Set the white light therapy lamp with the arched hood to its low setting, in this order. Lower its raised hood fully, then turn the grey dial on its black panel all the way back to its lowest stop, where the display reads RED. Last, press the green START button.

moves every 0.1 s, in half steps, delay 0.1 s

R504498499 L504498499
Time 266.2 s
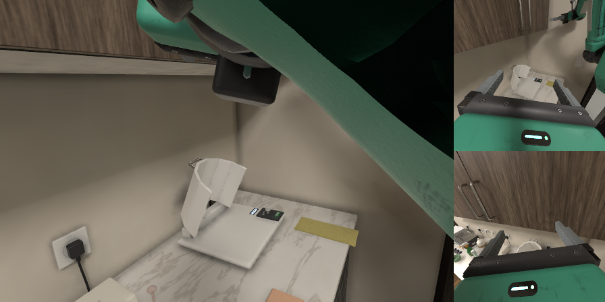C514 R572467472401509509508499600110e591428388 L513496313505513599597525492110e572553232

R498512499496500499500
R486534496489498497500
R470562492482496495500
R459586490474494491500e484504524
R453600489470494490500e497498530
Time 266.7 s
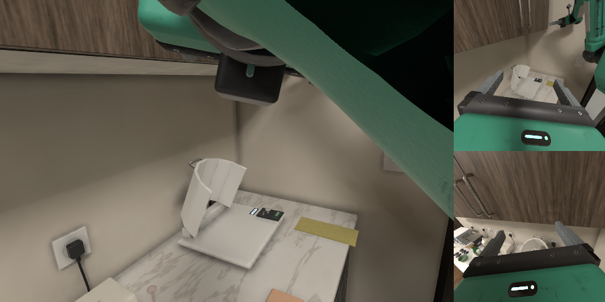C514 R565480470401514504506512599110e587429392 L512496312505513599597524492110e572553232

R454602487467494489500e480508537
R456602486469496487500e456520541
R454602487469498487500e445528540 L502498501
R452602487470500484500e444534536
R454602487469502482500e442538530
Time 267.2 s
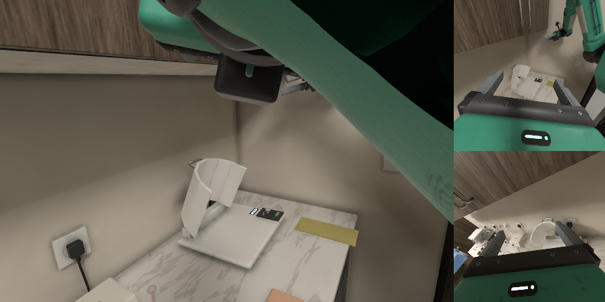C514 R549511466404527494507543590110e577434404 L512496313505513599597524492110e572553232

R454600487473504481500e441540518
R450598488476508478500e440544502
R443594490483512472500e437548471
R436588490493514469500e434554441
R426578491505516467500e436562409
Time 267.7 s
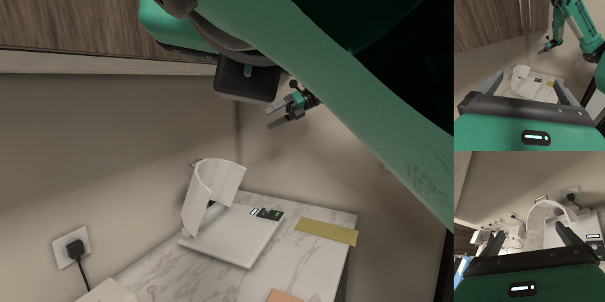C514 R534536464411546496524554581110e561447402 L513496313505513599597524492110e572553232

R417568494517516466500e446568385
R409556497525514467500e456574377
R408548499530512470500e464580381
R406542502533508471500e470584396
R403540503534506475500e475584413
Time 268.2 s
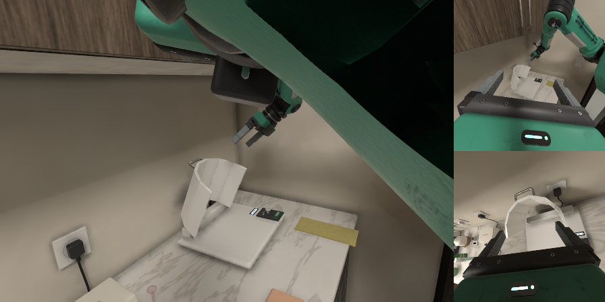C514 R506553463432570521548520585110e549467374 L513496312505513599597524492110e572553232

R413534502530504480500e481572437
R431524500524500484500e487556458
R454514501517500488500e490542476
R473506500511500495500e495524485
R487500500
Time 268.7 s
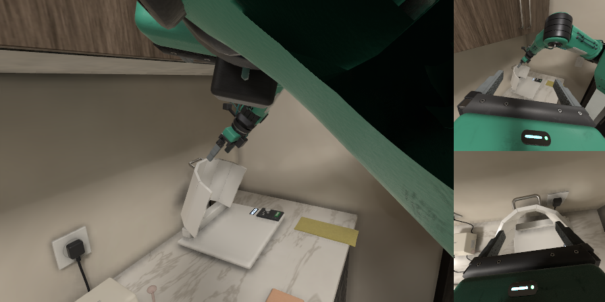C514 R492559463440573534550501587110e546480364 L512496313505513599597524492110e572553232

hold
hold
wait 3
R505496503
hold
hold
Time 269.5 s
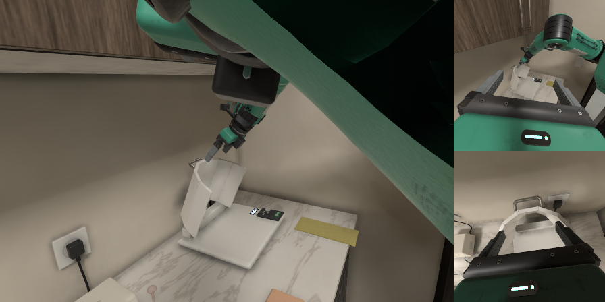C514 R491559463440573534550501587110e546480364 L513496313505513599597524492110e572553232

R499498502
R479494513
R460492527502500499500
R447496537
R439502540500502500500e477510549
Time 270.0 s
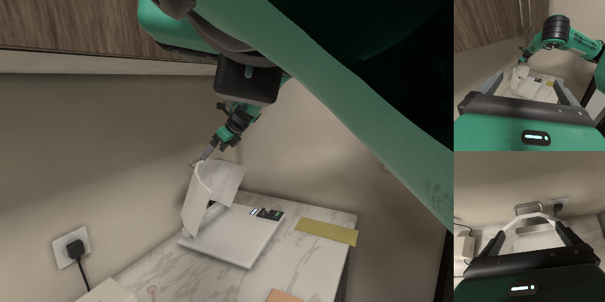C514 R485558467440572535550500587110e543481369 L513496312505512599597524492110e572553232

R442518537e475520549
R451534532e473536542
R469540520e476542530 L504498499
R483538512e482536518
R493530504e488528510
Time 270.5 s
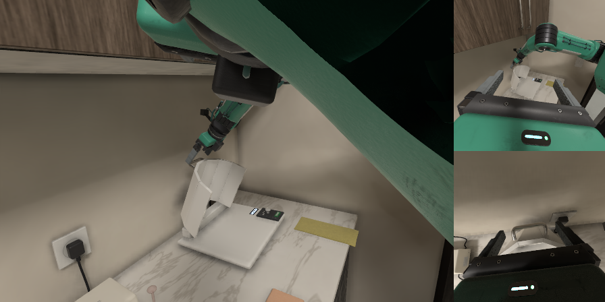C514 R471567476441573535551500586110e537488379 L512496313505513599597524492110e572553232

R499520502
hold
hold
R504498499
R504498499500500500473
hold
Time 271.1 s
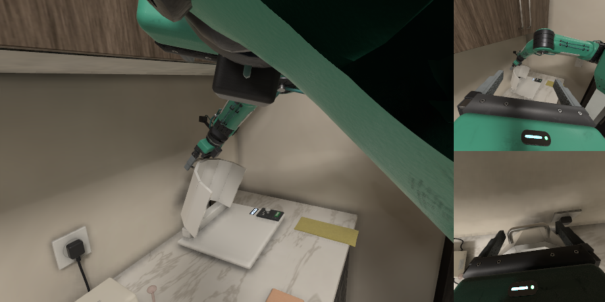C514 R470570476441573535551500586110e536491380 L513496313505513599597524492110e572553232

hold
hold
hold
hold
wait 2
R520498492499500496500
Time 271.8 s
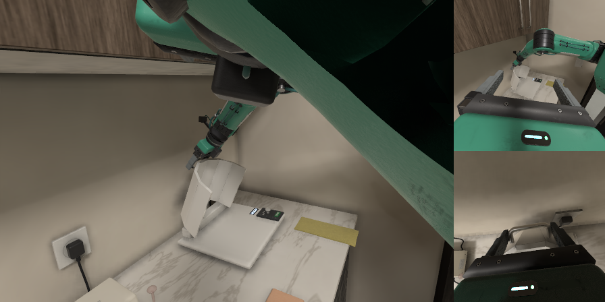C514 R470570476441573535551500586089e536490380 L512496312505513599597524492110e572553232

R538498482495500491500
R560500469491500486500
R576506460490500482500e518468476
R581512456490502480500
R579518457489502478500
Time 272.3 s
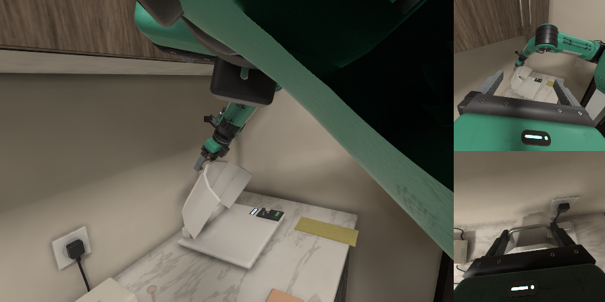C514 R482571468449580530550500586089e540484374 L512496313505513599597524492110e572553232

R576526460490500480500
R574530461491500484500
R572538461495500489500e506504479
R569542464496500493500
R560542469
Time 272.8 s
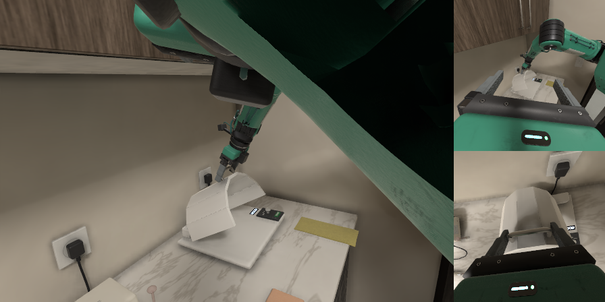C514 R501581458460589524551500586089e542484368 L512496313505513599597524492110e572553232

R553542473499500498504
R544538478499500498500
R536534483
R529528487
R524522490e497516497
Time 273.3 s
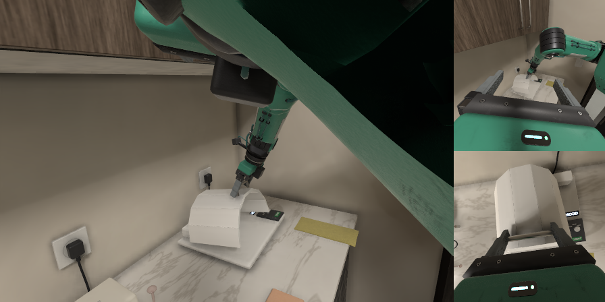C514 R512592451461589523551500586089e541492363 L512496313505513599597524492110e572553232

R519518492e498510499
R517514495e498512494
R513508496
R510504497499500498500
R510502497
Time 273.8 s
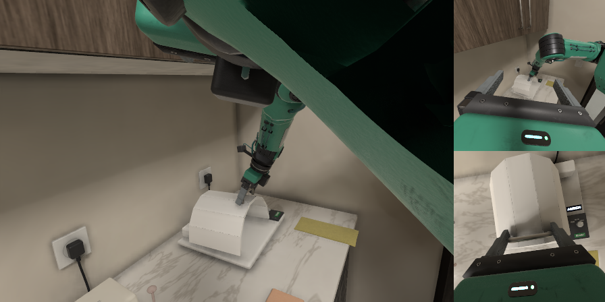C514 R515597450461589523551500586089e541494362 L512496313505513599597524492110e572553232

R510502497
R510502497
R508502500
R508502500
R508502500
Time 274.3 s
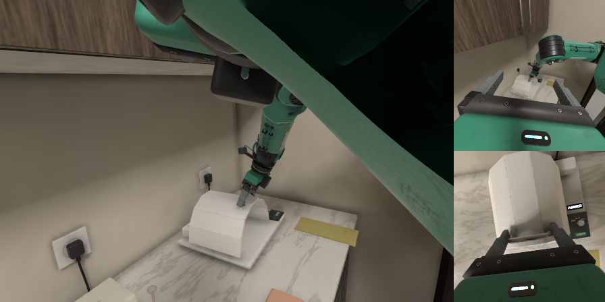C514 R515599449462590522551500586089e541496362 L512496313505513599597524492110e572553232

R508502498
R508500500
hold
R506498500
hold
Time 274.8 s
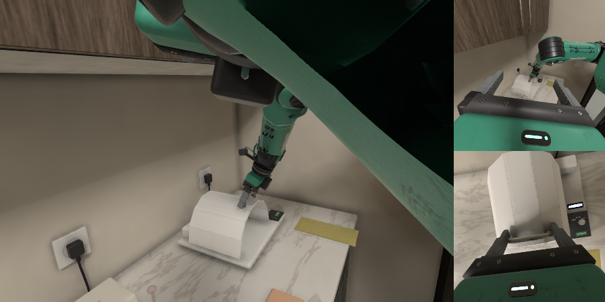C514 R516600449462590522551500586089e541497361 L512496313505513599597524492110e572553232

hold
R508500500
R508502500
R510504497
R510506497
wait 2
R508502500499500496521
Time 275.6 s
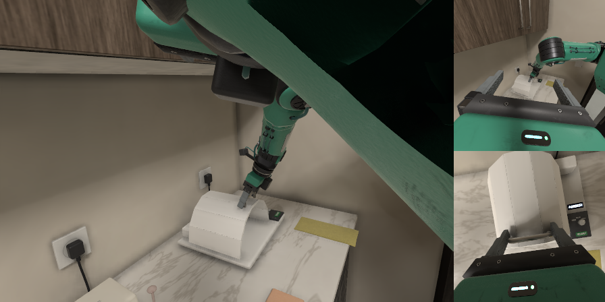C514 R516600449461589523551500586089e541497361 L512496313505513599597524492110e572553232

R506500500
hold
R502494499
R514484491
R529472487500498500500
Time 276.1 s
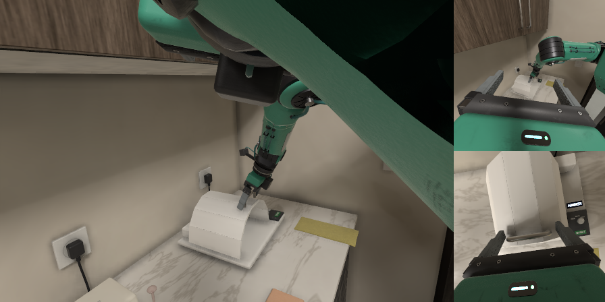C514 R517599449463590522551500586110e541496360 L513496312505513599597524492110e572553232

R549460495e512470492
R566458511499498498488e505470509
R573472540499496498500e486488538
R571490568499496498466e468508573
R561510584498496499500e458526595
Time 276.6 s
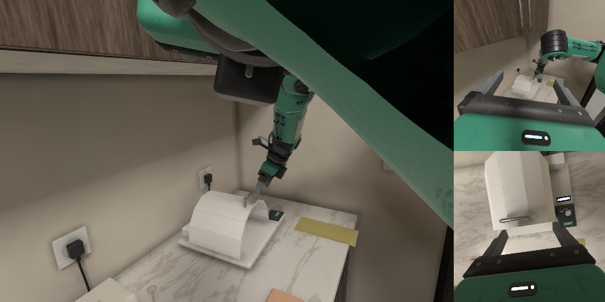C514 R533591453463590521548499587089e540492368 L513496312505512599597525492110e572553232

R552526589498496499467e458540607
R544540589499496498500e464554607
R537550585500496500487e470564601
R525566574500496500500e480576590
R515576562e487574573
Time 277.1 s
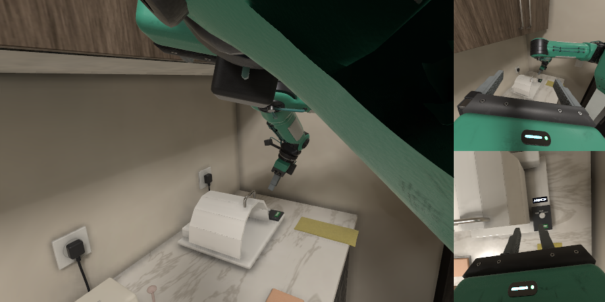C514 R545604478463591518544500590038e530507397 L513496313505513599597524492110e572553232

R505570542501498498500e494560548
R499556523
R499536509500498500500
R501520502
R500508500
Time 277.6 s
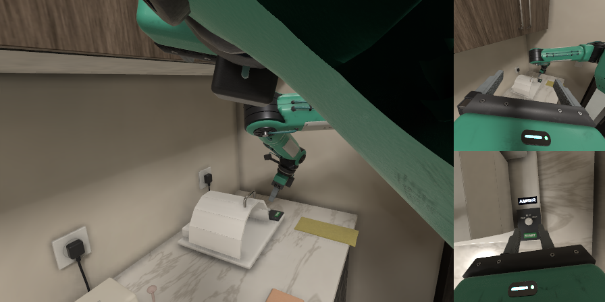C514 R544617485464591517543500590038e530519406 L512496313505513599597524492110e572553232

hold
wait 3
R501496498
hold
hold
R503498497
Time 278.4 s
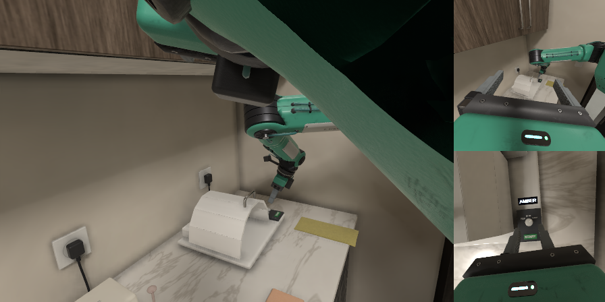C514 R544618485463591518543500590038e530519405 L512496313505513599597524492110e572553232

hold
hold
R498514501
R492532502
R489542505
R488544508e502532506
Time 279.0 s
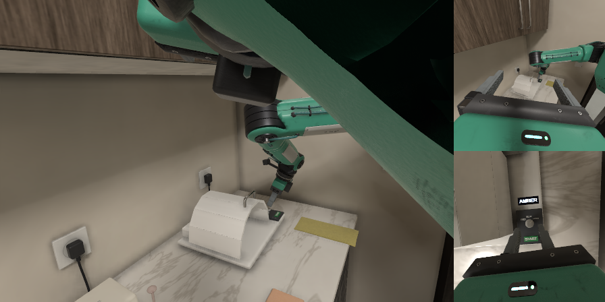C514 R542626486464591517543500590038e530524406 L512496313505513599597524492110e572553232

R487538506e502524506
R491528505501500502497e501518502
R494516502501500502497e500510500
R498508501500500500500
hold
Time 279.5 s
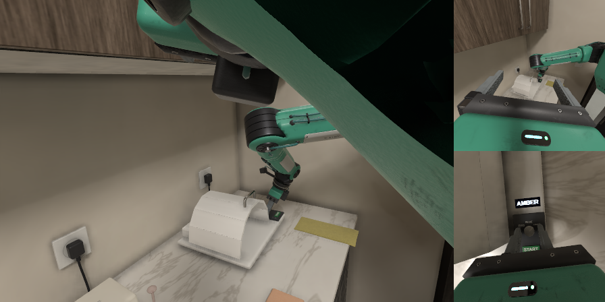C514 R539632487463591518543500590035e530529408 L512496313505513599597524492110e572553232

hold
R502498499500500500481
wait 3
R502498499500500500494
hold
hold
R502498499499488498500
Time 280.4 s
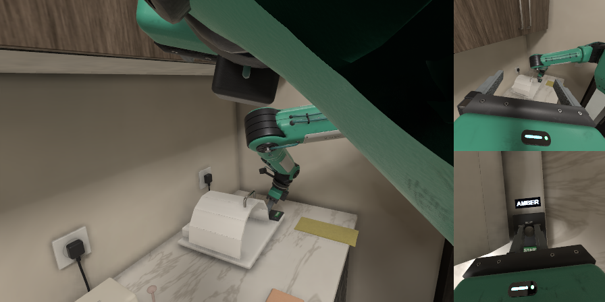C514 R539632487463591517543500590022e530529408 L512496313505513599597524492110e572553232

R501498498499474496500
R503498497498460494500
R503498497498450492500e504522511
R503498497499446490500
R503498497499444490500
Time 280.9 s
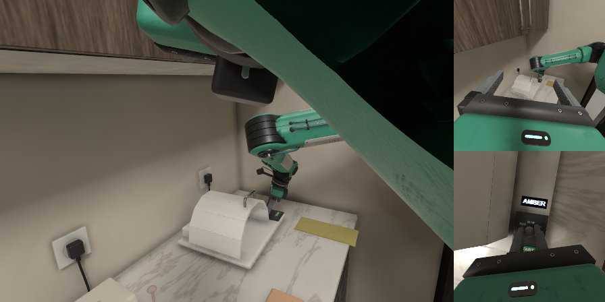C514 R539632487466594502505500600022e531535410 L512496313505513599597524492110e572553232

R503498497501444491500
R501498498501444491500
R501498498503444491500
R501498498504444493500e505524496
R502498499504444493500
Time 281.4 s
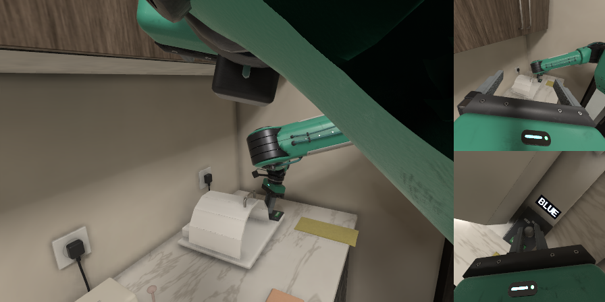C514 R540632487476597489457500590022e533543410 L513496313505513599597524492110e572553232

R502498499504444493500
R502498499506444494500
R502498499506446494500
R502498499509444495500
R502498499509446495500
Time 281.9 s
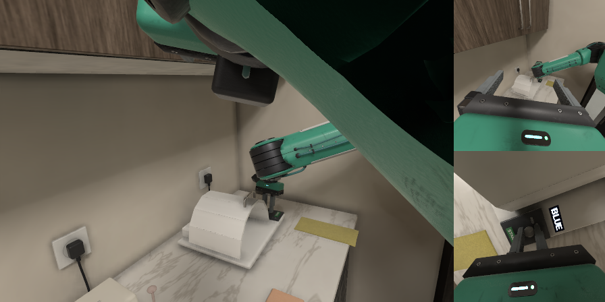C514 R540632486490598485417500556022e535551406 L512496313505513599597524492110e572553232

R502498499508452498500
R502498499506460498500e514540479
R500496500506470498500e534580473
R500496500504478499500e544594474
R499498498502486501500e531560486
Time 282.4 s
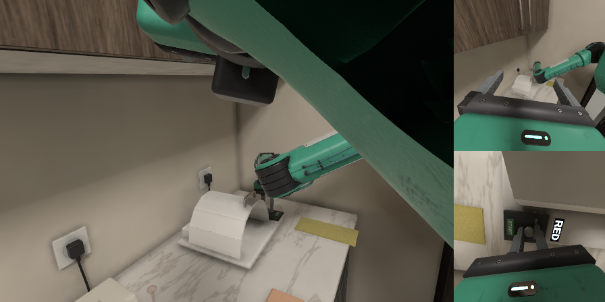C514 R540632487499599489402501519022e541567401 L512496313505513599597524492110e572553232

hold
hold
hold
R499498498501502502514
hold
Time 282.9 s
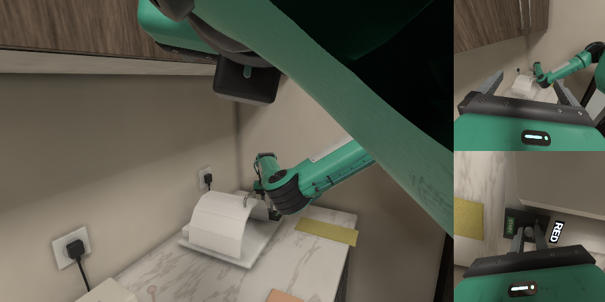C514 R540632487499599490401500516024e543569400 L513496313505513599597524492110e572553232

hold
R504496499500500500500
R504494501
R502486501503504503500
R504474499506508506500
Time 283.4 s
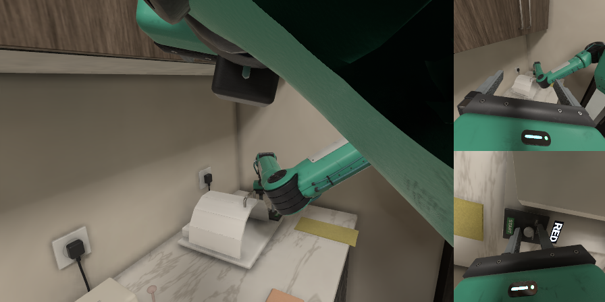C514 R540631487497600491402499518036e542569399 L513496313505513599597524492110e572553232

R507466496514516512500
R513462494520522517486
R524468489520524519500e515518447
R529480487521524521469e534546441
R529502487523522520500e536542439
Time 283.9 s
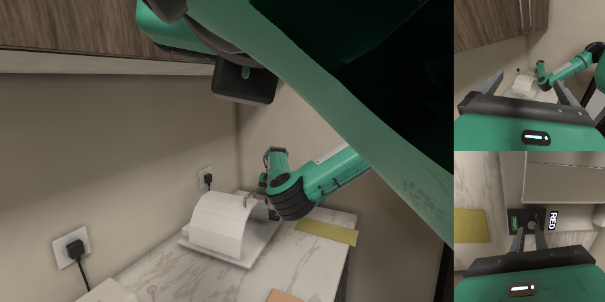C514 R545623485481597512410477536000e545571388 L513496313505513599597524492110e572553232

R526518490522522518500
R519526494518520518500
R510530499515518514500
R504526501
R502520501502502501500
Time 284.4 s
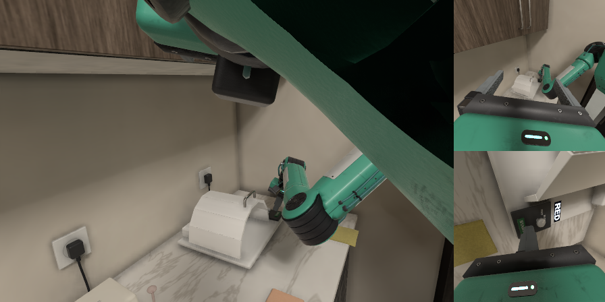C514 R548630484473592528419462545000e551577377 L513496312505513599597524492110e572553232

R502518501
R502514499
R502506499
hold
hold
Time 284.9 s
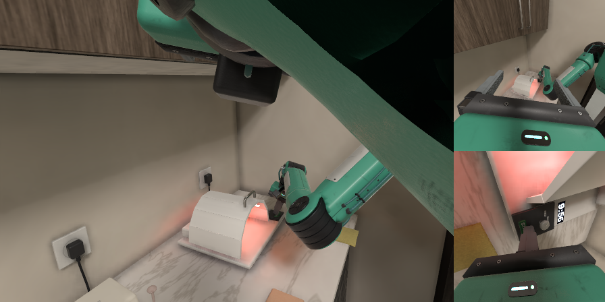C514 R548633484472592528419462545000e552578377 L513496312505513599597524492110e572553232

R505480494e492486494
R509454489500500500526e486476490
R518432482e485472486
R530420474500500500540e486472481
R536418466500500500538e489470476
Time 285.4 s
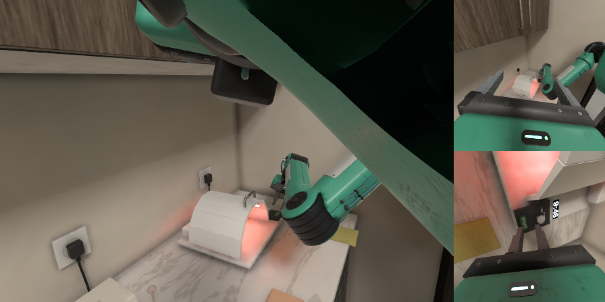C514 R553617479473592529419462545054e549573374 L512496313505513599597524492110e572553232

R540428460500500500540e496476472
R538440461498500501526e515506473
R537454464e522520476
R529468472
R521478481
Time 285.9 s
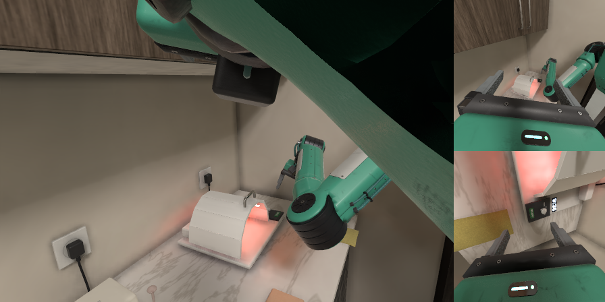C514 R561604470472592528419462545090e551572368 L513496312505513599597524492110e572553232

R512488490
R505496496
hold
hold
hold
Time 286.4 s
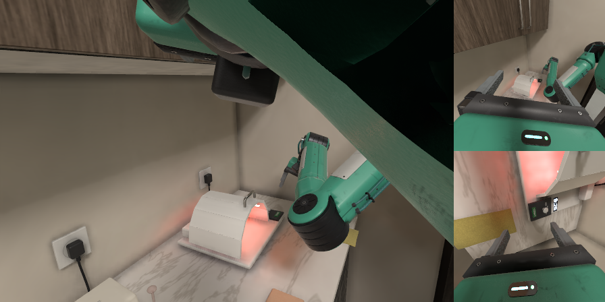C514 R563603469472592528419462545090e551572367 L513496313505513599597524492110e572553232

hold
R502500501
hold
R502500501
hold
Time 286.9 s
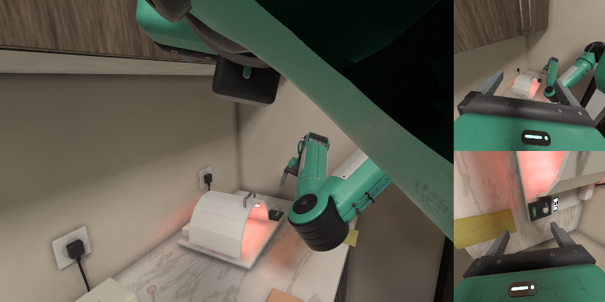C514 R563603469473592528419462545090e551572368 L513496313505513599597524492110e572553232

hold
hold
hold
hold
hold
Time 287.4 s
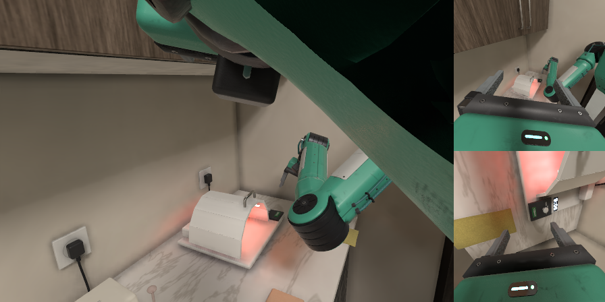C514 R563603469473592528419462545090e551572368 L513496313505513599597524492110e572553232

hold
hold
hold
hold
hold
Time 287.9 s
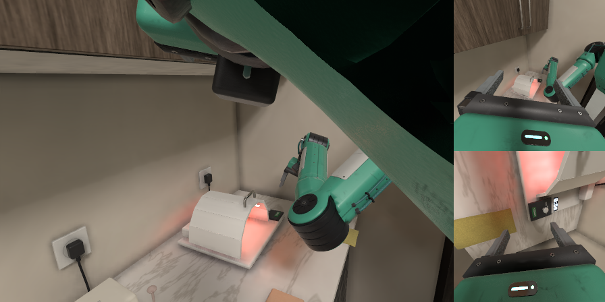C514 R563603469473592528419462545090e551572368 L513496313505513599597524492110e572553232

hold
hold
hold
hold
hold
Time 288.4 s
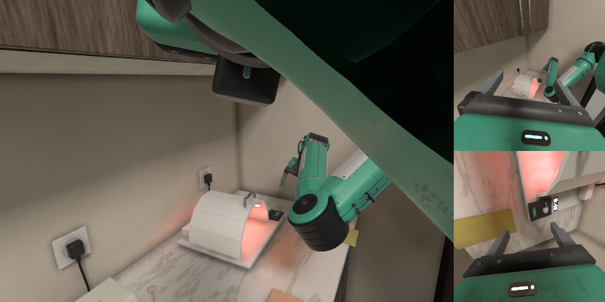C514 R563603469473592528419462545090e551572368 L513496313505513599597524492110e572553232

done
